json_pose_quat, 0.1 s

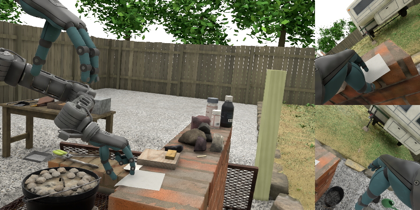R 609 -185 1238, 0 0 -100, 100 0 0, 96, tips 15 -12 123, 21 106 124, 4 106 125, -13 107 122. L 608 128 940, 37 6 -93, -92 -16 -37, 25, tips 15 -19 125, 15 -74 125, 6 -44 75, -10 -40 66. Base. Camera 929 -663 1279, -28 95 -16, 95 29 8
{"right": {"position": [0.609, -0.185, 1.238], "rotation": [0.001, -0.707, -0.707, 0.000], "gripper": 0.096, "thumb": [0.015, -0.012, 0.123], "index": [0.021, 0.106, 0.124], "middle": [0.004, 0.106, 0.125], "ring": [-0.013, 0.107, 0.122]}, "left": {"position": [0.608, 0.128, 0.940], "rotation": [0.142, -0.751, 0.633, -0.123], "gripper": 0.025, "thumb": [0.015, -0.019, 0.125], "index": [0.015, -0.074, 0.125], "middle": [0.006, -0.044, 0.075], "ring": [-0.010, -0.040, 0.066]}, "base": [0.000, 0.000, 0.000]}

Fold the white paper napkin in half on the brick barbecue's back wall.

{"left": {"position": [0.610, 0.128, 0.935], "rotation": [0.205, -0.733, 0.623, -0.179], "gripper": 0.024, "thumb": [0.015, -0.019, 0.124], "index": [0.015, -0.074, 0.126], "ring": [-0.010, -0.040, 0.067]}}
